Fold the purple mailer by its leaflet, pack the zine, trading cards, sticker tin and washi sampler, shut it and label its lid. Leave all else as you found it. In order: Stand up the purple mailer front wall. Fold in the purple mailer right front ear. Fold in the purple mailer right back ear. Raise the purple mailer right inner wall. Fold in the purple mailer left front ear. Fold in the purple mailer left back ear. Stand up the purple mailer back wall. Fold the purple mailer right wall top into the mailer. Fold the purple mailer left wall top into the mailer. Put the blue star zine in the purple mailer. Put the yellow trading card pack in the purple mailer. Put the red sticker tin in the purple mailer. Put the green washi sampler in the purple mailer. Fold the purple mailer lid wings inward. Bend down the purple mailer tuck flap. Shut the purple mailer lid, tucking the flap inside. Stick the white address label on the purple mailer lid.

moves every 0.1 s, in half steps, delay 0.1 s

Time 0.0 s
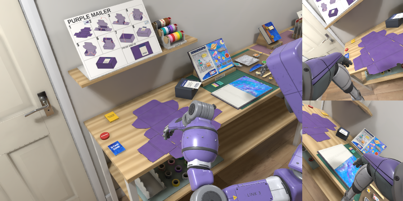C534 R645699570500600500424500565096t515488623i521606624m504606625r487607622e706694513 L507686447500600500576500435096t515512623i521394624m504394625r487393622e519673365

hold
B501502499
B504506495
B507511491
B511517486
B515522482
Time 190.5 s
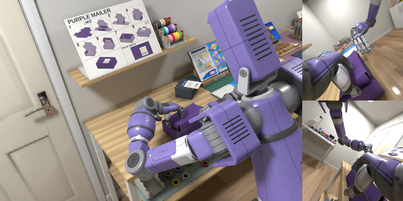C534 R546710500448582476426442465063t515508625i521586626m504586625r487586621e656693498 L504707503518598513420522444064t515493625i520414625m504414625r487414622e467682415

R557472553502512495500 L508512499478500530500
R549476560502520493500 L507512502482500526500
R545478566501528491500 L504510500485500523500i501501500
R544480569502532488500 L504508500489500517500
R538482569502532488500e534436504 L502506499493500509500i500501500
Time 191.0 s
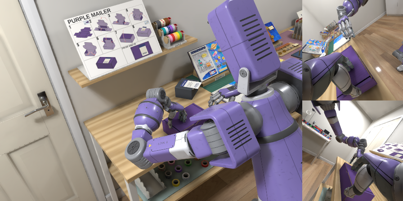C534 R560703515449584484419446476063t515508625i521585626m504586625r487586621e668680497 L506710502492600495419491443065t515493625i522412625m504414625r487414622e467677425

R529482574504530488500 Li499501500
R514486578504528488500 L499500498
R495490579501524487500 L499490498
R483492582499522487500 L483470489
R476492582500522489500 L450448466
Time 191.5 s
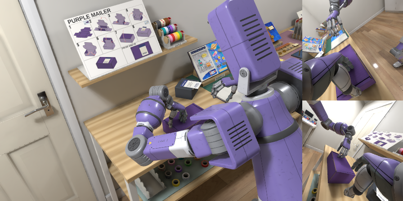C534 R566699535456590498410456497063t515508625i521585626m504586625r487586621e671669501 L506709502488599492419486443065t515493625i521413625m504414625r487414622e467676428

R479494566501518491500 L438448458
R489496532 L462472474
R497500510501502497500
hold
hold
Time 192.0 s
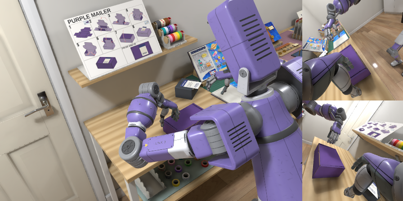C534 R563698548463593503408462508063t515508625i521585626m504586625r487586621e664673507 L496701496488599492419486443065t515493625i521413625m504414625r487414622e463672421

R498510537507514517500t500504500i500495500m500495500r500495500
R496520577511526534500t500510500i500490500m500489500r500489500
R496528594512532541500t500511500i500489500m500488500r500488500
R497528596512532541500t500511500i500488500m500488500r500488500
R495530597512534542500t500510500i500494500r500493500
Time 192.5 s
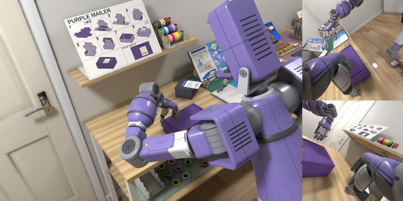C534 R561701561447584514418445518046t515516625i521577626m504576625r487577621e662681504 L496701496488599492419486443065t515493625i521413625m504414625r487414622e463672421

R492532594513532540500t500509500i500494500m500495500r500495500
R473548584510526531500t500504500i500496500m500496500r500496500
R454560568505516519500t500502499m500499499
R461542537504508509500t501509497i500493498m500496499
R484516513t500501500i500499500m500499500
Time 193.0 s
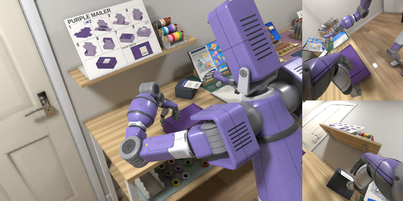C534 R555711585430563535444422528026t515526625i521567626m504567625r488567621e638702499 L496701496488599492419486443065t515493625i521413625m504414625r487414622e463672421

hold
hold
R485500510
R469500521e475490523
R464500523
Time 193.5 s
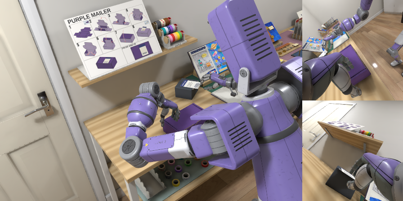C534 R552713587430561537446421528023t515527624i521566626m504566625r488567621e633704500 L497701496488599492419486443065t515493625i521413625m504414625r487414622e463672421

R469500519
R480500510
hold
hold
hold
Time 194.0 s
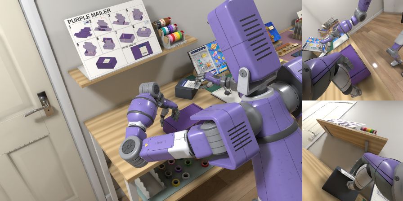C534 R546713591430561537446421528024t515527624i521566626m504566625r488567621e627702504 L496701496488599492419486443065t515493625i521413625m504414625r487414622e463672421

R500500500
Rt500503500i500496500m500498500r500498500
Rt500505500i500494500m500496500r500495500
Rt500505500i500494500m500496500
Rt500505500i500494500m500496500r500495500
Rt500505500i500494500m500496500r500495500
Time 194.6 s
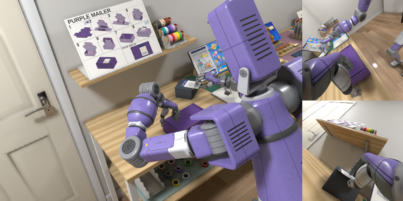C534 R546713591430561537446421528014t515532624i521560626m504562625r488562621e627702504 L496701496488599492419486443065t515493625i521413625m504414625r487414622e463672421

Rt500505500i500494500m500496500r500495500
Rt500505500i500493499m500495500r500495500
Rt500505500i500497499m500495500r500495500
Rt500506499i500499499m500495500r500495500
Rt500502499i500499499m499495500r500496500
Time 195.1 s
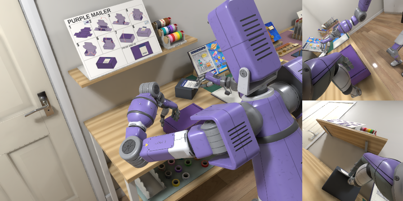C534 R546713591430561537446421528003t515537625i521555626m504555625r487554622e627702504 L496701496488599492419486443065t515493625i521413625m504414625r487414622e463672421

Rt500506498i500495499m500499499r500495500
Rt501513496i499491497m500497498
Rt502521493i499489496m501496497r500498499
Rt503522492i499489496r501496498
R500506500t503519492i499488495m500495497r501495498
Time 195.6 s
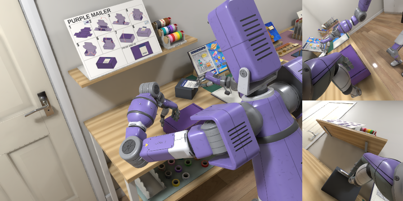C534 R546712591430561537446421528000t515540624i521553626m504554625r487552622e627702504 L496701496488599492419486443065t515493625i521413625m504414625r487414622e463672421

R504504499t502517494r501495498
R510502494t502516494
R523492489r501494497
R539478480
R564460471
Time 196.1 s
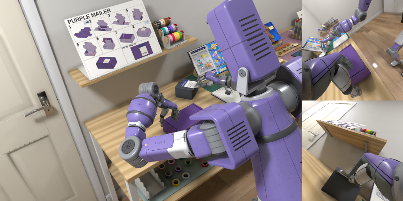C534 R547711590430561537446421528000t515542624i521554626m504554624r487551622e629702503 L496701496489599492419486443065t515493625i521413625m504414625r487414622e463672421

R573448463t502517493m500497499r501498499
R575444460
R571452461
R548470475
R516488492
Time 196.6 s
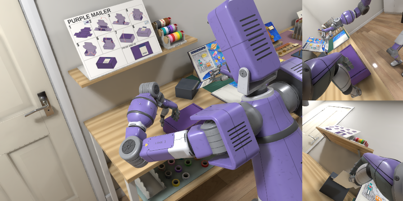C534 R567699580431562537445421528000t515543624i521553625m504554625r488548620e651698497 L496701496488599492419486443065t515493625i521413625m504414625r487414622e463672421

Re505494502
hold
Ri499490496m501495498
R498500494500502500500 Lt500498500i500502500m500502500r500502500
R476494473500508500500 L498498505496496501500m500501500
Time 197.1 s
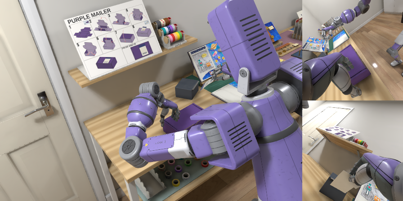C534 R567698580430561537446421528000t515543624i521553625m504554625r488548620e654696496 L496701496488599492419486443064t515493625i521414625m504414625r487414622e463672421

R453486445501514502500 L495498510493492505500t501490500i500506500m500503500r500501500
R440478433503510503500 L495496510493490505500t500499500i500501500m500501500
R455484447503508503500e552380557 L498498505495492504500
R477490464501508504500e530398550 L498498505496494501500
R483498472498510501500 L498500505496496501500
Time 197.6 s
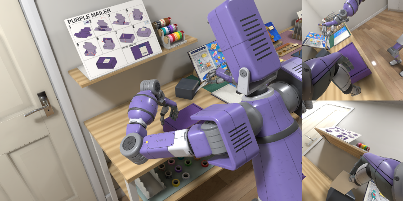C534 R557694568433560544449420532000t515543624i521553625m504554625r488548620e664680502 L495700497486598486423481439059t515490625i521416625m504416625r488415622e464671424

R478498470500508500500 L498498505496496501500
R476494471500508500500 L498498505497496503500
R462490453501510502500 L497498508495494504500
R443484430503516503500 L495498510493490505500
R428482414503520501500 L494496513491488506500
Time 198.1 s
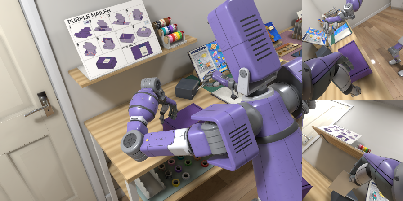C534 R549692558436558550454419536000t515543624i521553625m504554625r488548620e664672507 L495700499485597482427476436060t515491625i521416625m504416625r488415622e464670427

R422480406503520501500 L493496516491488506500
R426478409503520501500 L493496516491488506500
R425478407503522503500 L493496516490486506500
R426478409503522503500 L493496516490486506500
R427480413503520503500 L494498513491488506500
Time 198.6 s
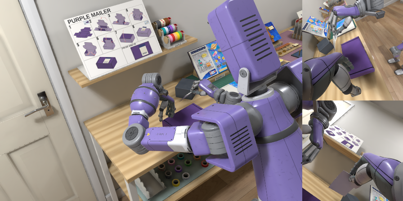C534 R530687534446556563463417542000t515543624i521553625m504554625r488548620e642690510 L493698503482594471436467430060t515491625i521416625m504416625r488415622e466667433

R443484432501516502500 L495498510493490505500
R475492469 L498498505
R495498493
hold
hold
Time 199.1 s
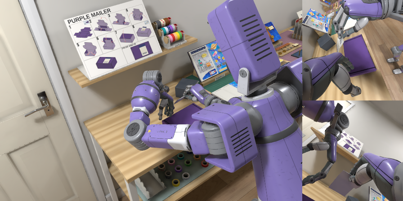C534 R521684523451555568468416544000t515543624i521553625m504554625r488548620e620702505 L492698504482592466441462428060t515491625i521416625m504416625r488415622e467666437

R508514488 L500502500
R524534467 L503506503
R527548464 L506508504
R516548476 L506506504
R511548483 L504508505e501496502
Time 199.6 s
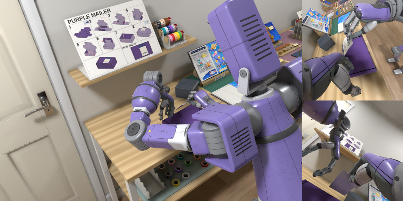C534 R525691518451555568468416544000t515543624i521553625m504554625r488548620e624704502 L493699505482593467441463428060t515491625i521416625m504416625r488415622e467666437

R514550480 L504508505
R517550478t503517493m500494497 L504506505
R517548478e519508484 L507506506
R513544484e515506488 L507508506
R506540489e511506489 L506508504
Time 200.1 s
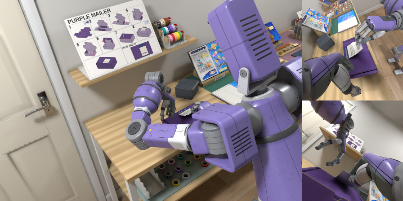C534 R529704512451555568468416544000t515543624i521553626m504554625r488548620e630707496 L494701506482592467441463428060t515491625i521416625m504416625r488415622e468666438

R504528494e505504491 L503504503
R501514497e502502495 L501502502
Re499500498
hold
hold
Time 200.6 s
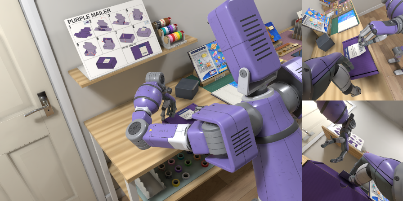C534 R529709511451555568468416544000t515543624i521553626m504554624r488550621e632708495 L495702507482593467441463428060t515491625i521416625m504416625r488415622e468667439

L524504516
L559506541
R501500502 L586508561
L591508567
Rt502515493i500490496r500497499 L567514549
